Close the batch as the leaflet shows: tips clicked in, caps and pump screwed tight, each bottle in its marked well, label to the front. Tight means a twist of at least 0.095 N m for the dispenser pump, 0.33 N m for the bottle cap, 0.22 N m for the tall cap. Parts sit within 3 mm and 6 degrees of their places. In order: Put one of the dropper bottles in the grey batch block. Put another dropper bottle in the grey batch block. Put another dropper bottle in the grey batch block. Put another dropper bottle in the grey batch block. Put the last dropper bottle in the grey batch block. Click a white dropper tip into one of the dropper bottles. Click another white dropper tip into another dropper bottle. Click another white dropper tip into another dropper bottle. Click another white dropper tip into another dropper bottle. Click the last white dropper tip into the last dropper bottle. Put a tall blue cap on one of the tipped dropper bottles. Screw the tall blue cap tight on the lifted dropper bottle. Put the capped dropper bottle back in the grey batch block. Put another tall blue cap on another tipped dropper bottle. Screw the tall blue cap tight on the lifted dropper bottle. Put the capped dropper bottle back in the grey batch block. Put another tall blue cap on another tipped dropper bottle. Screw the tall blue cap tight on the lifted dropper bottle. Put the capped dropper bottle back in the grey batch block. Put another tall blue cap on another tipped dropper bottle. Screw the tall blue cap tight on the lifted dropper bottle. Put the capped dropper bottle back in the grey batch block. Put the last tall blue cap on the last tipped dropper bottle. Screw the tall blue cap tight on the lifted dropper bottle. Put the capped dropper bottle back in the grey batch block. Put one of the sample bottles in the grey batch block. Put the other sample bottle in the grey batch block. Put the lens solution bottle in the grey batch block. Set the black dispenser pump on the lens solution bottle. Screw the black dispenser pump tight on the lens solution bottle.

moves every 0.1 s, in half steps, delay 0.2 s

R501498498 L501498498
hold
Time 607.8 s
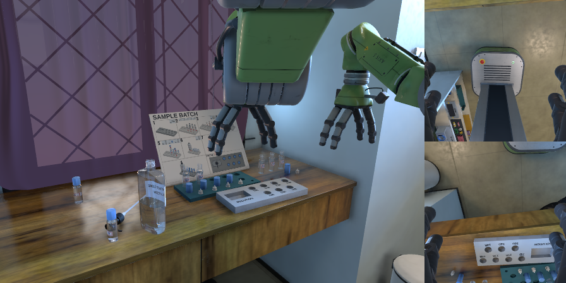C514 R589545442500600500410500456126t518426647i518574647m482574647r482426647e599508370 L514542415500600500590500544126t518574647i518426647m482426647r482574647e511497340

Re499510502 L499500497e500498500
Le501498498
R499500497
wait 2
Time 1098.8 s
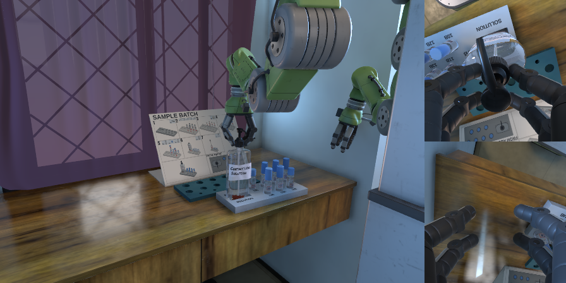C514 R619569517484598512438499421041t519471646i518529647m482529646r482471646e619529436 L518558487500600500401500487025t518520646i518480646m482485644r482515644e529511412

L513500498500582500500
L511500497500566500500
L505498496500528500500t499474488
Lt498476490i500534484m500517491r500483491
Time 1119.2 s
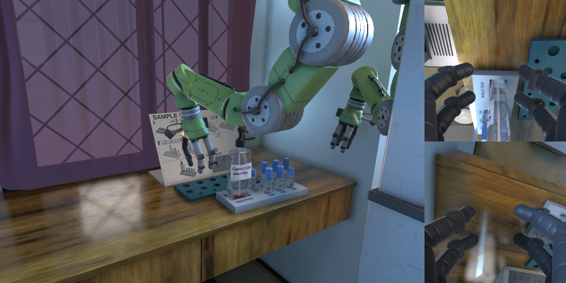C514 R619569517484598512438499421041t519471646i518529647m482529646r482471646e619529436 L488570461518598511451500587048t518532647i518468647m482468647r482532647e527519397

hold
hold
hold
hold
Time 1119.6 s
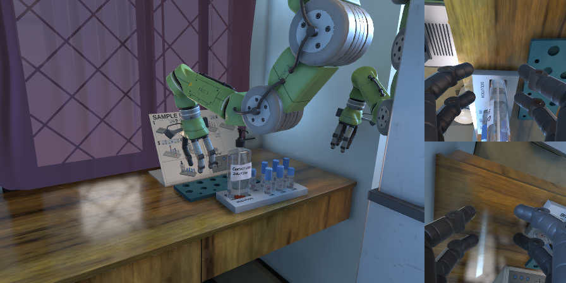C514 R619569517484598512438499421041t519471646i518529647m482529646r482471646e619529436 L488570462518598511451500587048t518532647i518468647m482468647r482532647e527519397

hold
hold
hold
hold
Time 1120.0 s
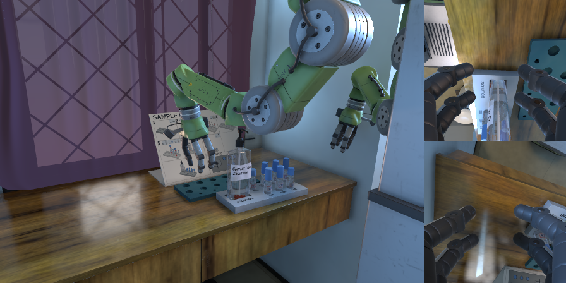C514 R619569517484598512438499421041t519471646i518529647m482529646r482471646e619529436 L488570462518598511451500587048t518532647i518468647m482468647r482532647e527519397

hold
hold
hold
hold
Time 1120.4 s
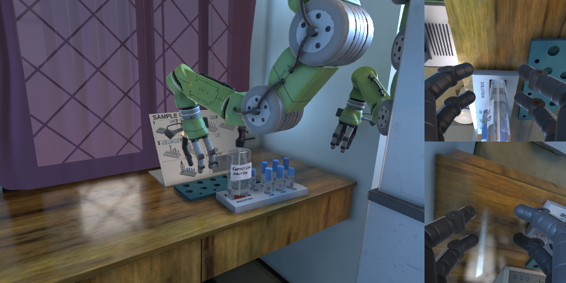C514 R619569517484598512438499421041t519471646i518529647m482529646r482471646e619529436 L488570462518598511451500587048t518532647i518468647m482468647r482532647e527519397

hold
hold
hold
hold
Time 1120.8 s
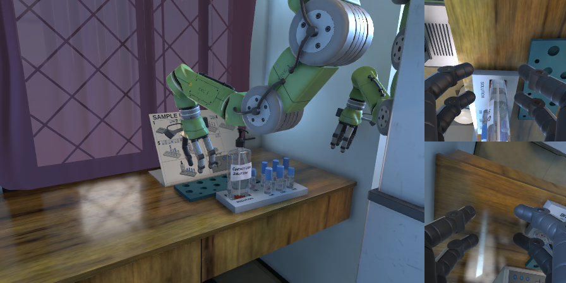C514 R619569517484598512438499421041t519471646i518529647m482529646r482471646e619529436 L488570462518598511451500587048t518532647i518468647m482468647r482532647e527519397

hold
hold
hold
hold
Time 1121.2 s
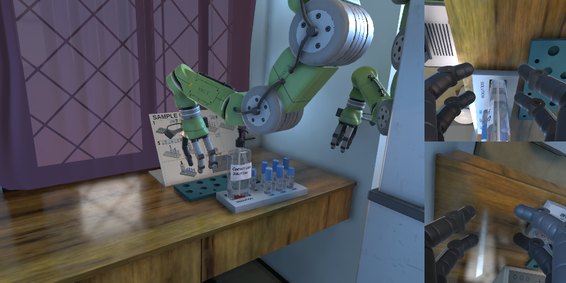C514 R619569517484598512438499421041t519471646i518529647m482529646r482471646e619529436 L488570462518598511451500587048t518532647i518468647m482468647r482532647e527519397

hold
hold
hold
hold
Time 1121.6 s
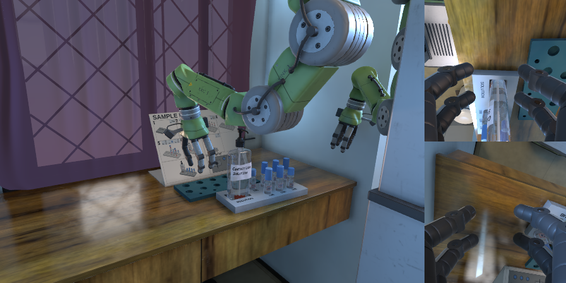C514 R619569517484598512438499421041t519471646i518529647m482529646r482471646e619529436 L488570462518598511451500587048t518532647i518468647m482468647r482532647e527519397

hold
hold
hold
hold
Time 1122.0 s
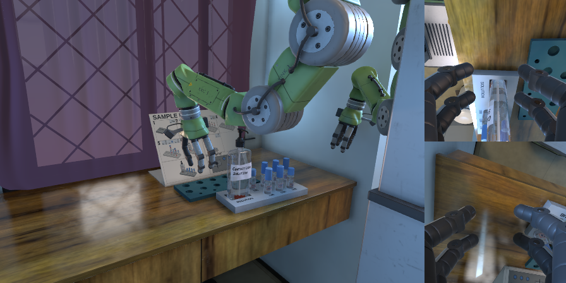C514 R619569517484598512438499421041t519471646i518529647m482529646r482471646e619529436 L488570462518598511451500587048t518532647i518468647m482468647r482532647e527519397

hold
hold
hold
hold
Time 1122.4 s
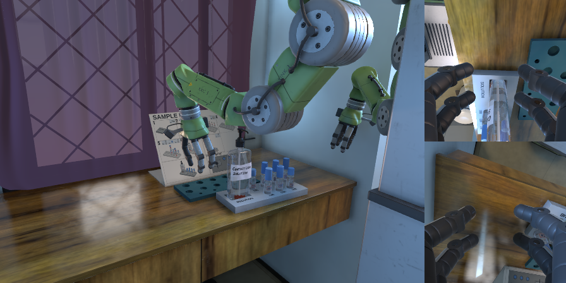C514 R619569517484598512438499421041t519471646i518529647m482529646r482471646e619529436 L488570462518598511451500587048t518532647i518468647m482468647r482532647e527519397

hold
hold
hold
hold
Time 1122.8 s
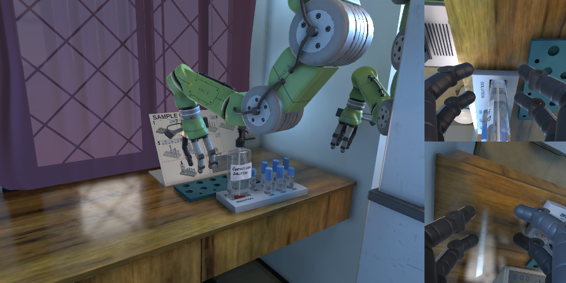C514 R619569517484598512438499421041t519471646i518529647m482529646r482471646e619529436 L488570462518598511451500587048t518532647i518468647m482468647r482532647e527519397

hold
hold
hold
hold
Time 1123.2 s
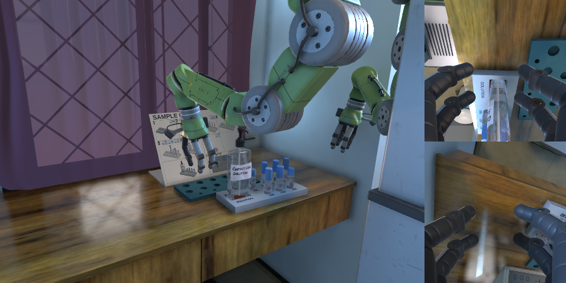C514 R619569517484598512438499421041t519471646i518529647m482529646r482471646e619529436 L488570462518598511451500587048t518532647i518468647m482468647r482532647e527519397

hold
hold
hold
hold
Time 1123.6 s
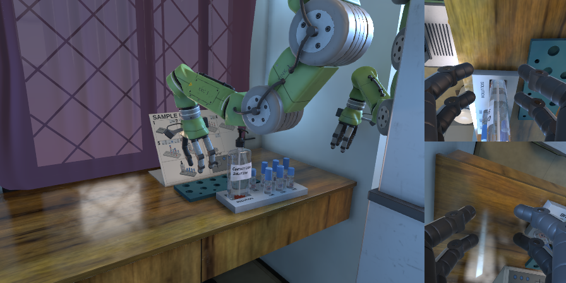C514 R619569517484598512438499421041t519471646i518529647m482529646r482471646e619529436 L488570462518598511451500587048t518532647i518468647m482468647r482532647e527519397

hold
hold
hold
hold
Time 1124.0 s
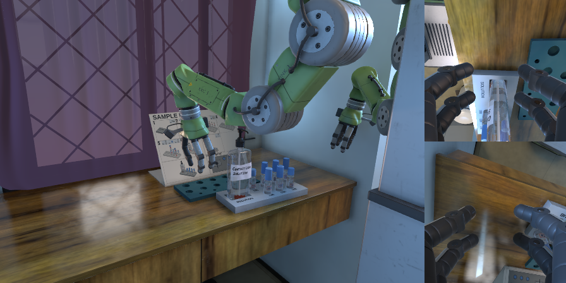C514 R619569517484598512438499421041t519471646i518529647m482529646r482471646e619529436 L488570462518598511451500587048t518532647i518468647m482468647r482532647e527519397

hold
hold
hold
hold
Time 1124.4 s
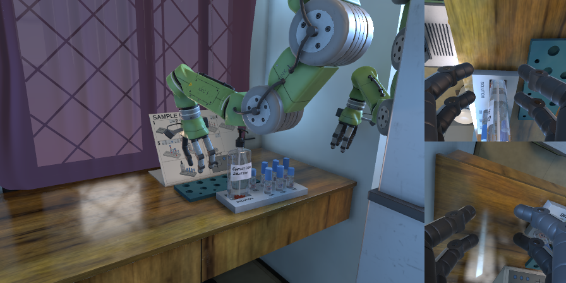C514 R619569517484598512438499421041t519471646i518529647m482529646r482471646e619529436 L488570462518598511451500587048t518532647i518468647m482468647r482532647e527519397

hold
hold
hold
hold
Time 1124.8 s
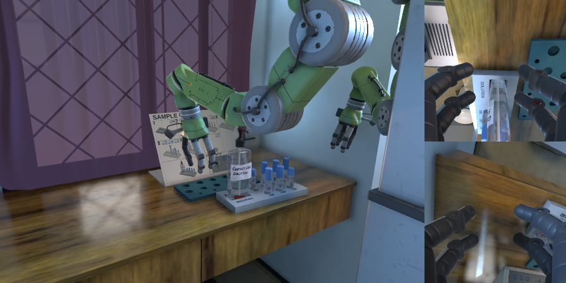C514 R619569517484598512438499421041t519471646i518529647m482529646r482471646e619529436 L488570462518598511451500587048t518532647i518468647m482468647r482532647e527519397

hold
hold
hold
hold
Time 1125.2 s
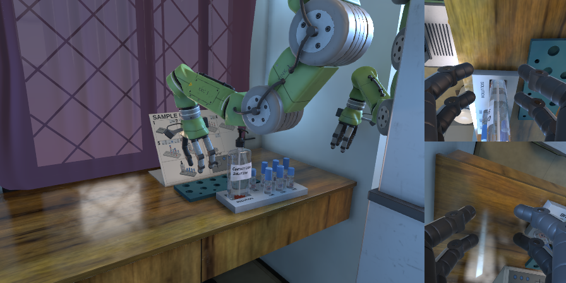C514 R619569517484598512438499421041t519471646i518529647m482529646r482471646e619529436 L488570462518598511451500587048t518532647i518468647m482468647r482532647e527519397

hold
hold
hold
hold
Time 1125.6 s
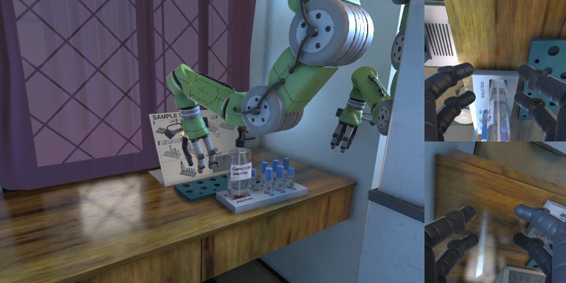C514 R619569517484598512438499421041t519471646i518529647m482529646r482471646e619529436 L488570462518598511451500587048t518532647i518468647m482468647r482532647e527519397

hold
hold
hold
hold
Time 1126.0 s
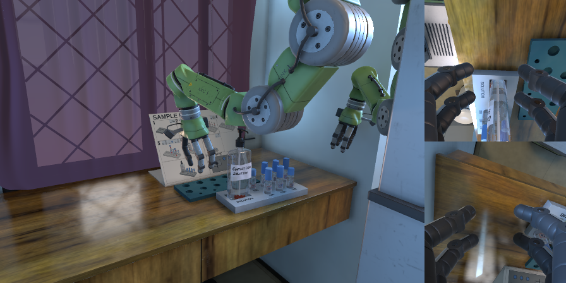C514 R619569517484598512438499421041t519471646i518529647m482529646r482471646e619529436 L488570462518598511451500587048t518532647i518468647m482468647r482532647e527519397

hold
hold
hold
hold
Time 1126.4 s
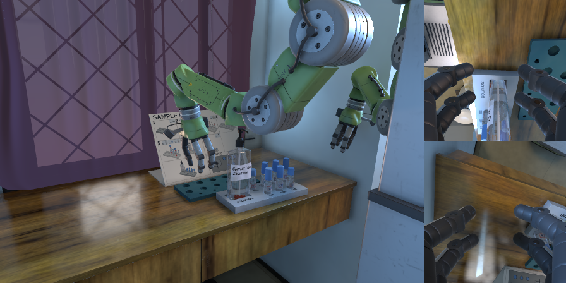C514 R619569517484598512438499421041t519471646i518529647m482529646r482471646e619529436 L488570462518598511451500587048t518532647i518468647m482468647r482532647e527519397

hold
hold
hold
hold
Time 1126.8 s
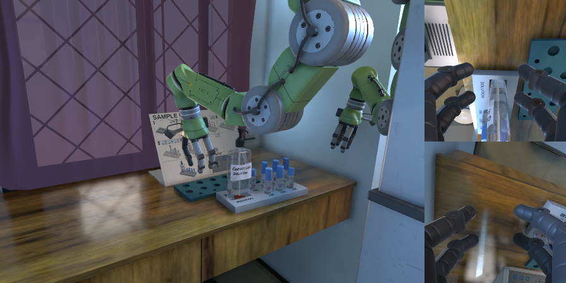C514 R619569517484598512438499421041t519471646i518529647m482529646r482471646e619529436 L488570462518598511451500587048t518532647i518468647m482468647r482532647e527519397

hold
hold
hold
hold
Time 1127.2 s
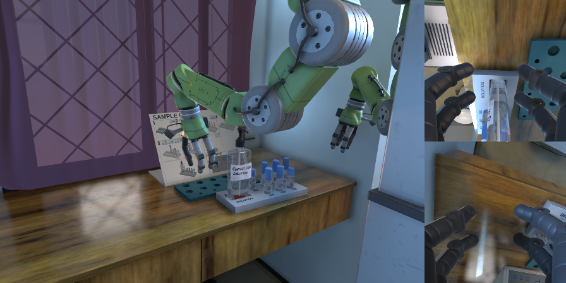C514 R619569517484598512438499421041t519471646i518529647m482529646r482471646e619529436 L488570462518598511451500587048t518532647i518468647m482468647r482532647e527519397

hold
hold
hold
hold
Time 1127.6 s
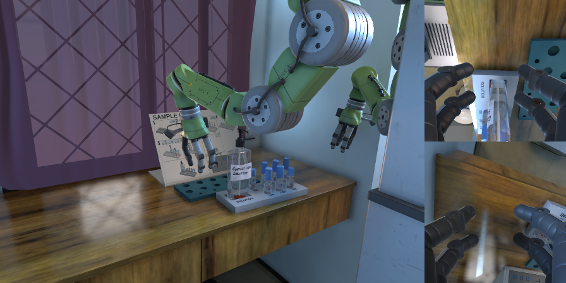C514 R619569517484598512438499421041t519471646i518529647m482529646r482471646e619529436 L488570462518598511451500587048t518532647i518468647m482468647r482532647e527519397

hold
hold
hold
hold
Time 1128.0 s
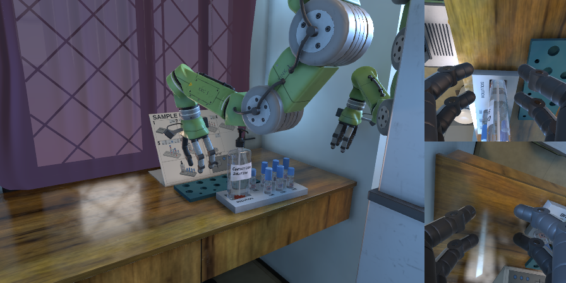C514 R619569517484598512438499421041t519471646i518529647m482529646r482471646e619529436 L488570462518598511451500587048t518532647i518468647m482468647r482532647e527519397

hold
hold
hold
hold
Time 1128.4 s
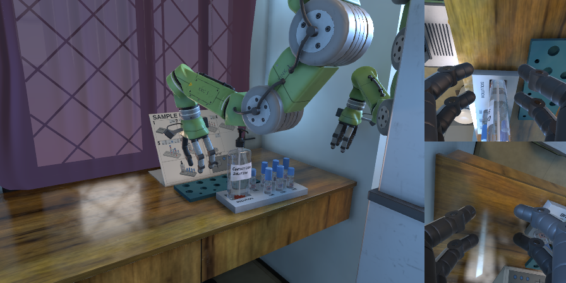C514 R619569517484598512438499421041t519471646i518529647m482529646r482471646e619529436 L488570462518598511451500587048t518532647i518468647m482468647r482532647e527519397

hold
hold
hold
hold
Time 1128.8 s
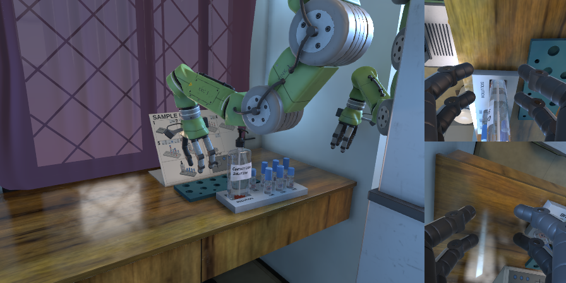C514 R619569517484598512438499421041t519471646i518529647m482529646r482471646e619529436 L488570462518598511451500587048t518532647i518468647m482468647r482532647e527519397

done
